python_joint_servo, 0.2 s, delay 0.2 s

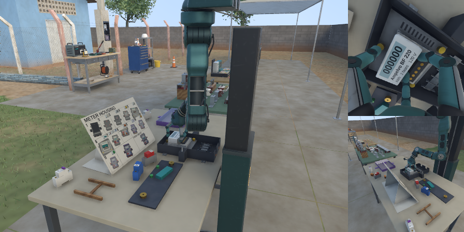R joints 70 -16 114 39 -79 106, 233 -216 65, 5 -10 -99, -100 -1 -5, 75, tips 0 -69 151, 32 19 150, -28 16 148. Torso joints 841. Base. Camera -185 959 646, 34 -88 -34, -93 -36 0
arm.servo_j([1.225, -0.273, 1.991, 0.679, -1.387, 1.854])
arm.gripper.move(0.075)
arm.move_thumb(0.000, -0.069, 0.151)
arm.move_index(0.032, 0.019, 0.150)
arm.move_middle(-0.028, 0.016, 0.148)
torso.move(0.841)
base.move(0.000, 0.000, 0.000)

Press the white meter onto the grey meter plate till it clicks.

arm.servo_j([1.231, -0.287, 2.013, 0.675, -1.403, 1.858])
arm.gripper.move(0.123)
arm.move_thumb(0.000, -0.060, 0.153)
arm.move_index(0.051, 0.030, 0.153)
arm.move_middle(-0.074, 0.043, 0.147)
